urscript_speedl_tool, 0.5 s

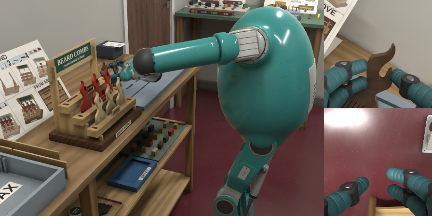R 511 1094 1883, -1 100 2, -39 1 -92, 21, tips 0 -20 146, 12 18 146, -12 18 146. L -245 597 1633, -89 12 44, 34 -49 80, 25, tips 0 23 145, 12 -19 146, -12 -20 146. Base. Camera 1586, 0 43 90, 100 1 0

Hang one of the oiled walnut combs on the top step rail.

speedl(in_tool([0.000, 0.000, 0.000, 0.00, 0.00, 0.00]), a=5) # right
rq_move(212) # right
set_thumb([0.000, 0.000, 0.000]) # right
set_index([0.000, 0.000, 0.000]) # right
set_middle([0.000, 0.000, 0.000]) # right
speedl(in_tool([0.190, 0.020, -0.116, -0.05, 0.05, -0.03]), a=5) # left
rq_move(233) # left
set_thumb([0.000, -0.004, 0.000]) # left
set_index([0.000, 0.005, -0.001]) # left
set_middle([0.000, 0.005, -0.001]) # left
set_base([0.000, 0.000, 0.000])
